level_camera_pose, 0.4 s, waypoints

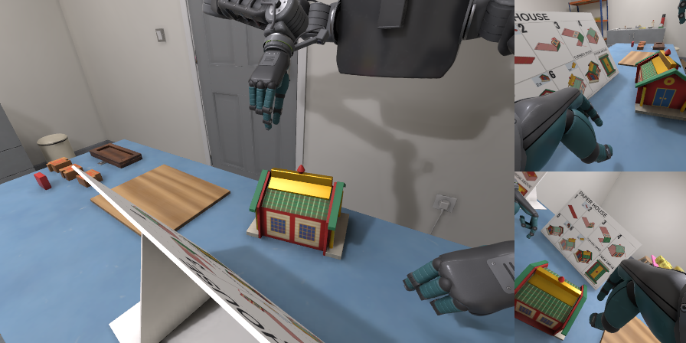R 23 178 540, -4 100 -3, -45 -5 -89, 13, tips 15 27 124, 15 66 125, 7 43 74, -10 40 66. L 226 328 247, -8 88 47, 99 0 16, 21, tips 15 -22 124, 16 -73 126, 6 -43 74, -10 -40 66. Base. Camera 397, -3 48 87, 100 5 0
R506545385496600497455495411013t500500500i500500500m500500500r500500500 L557582312492588547599500516021t500500500i500500500m500500500r500500500 B500500500

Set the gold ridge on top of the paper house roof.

done
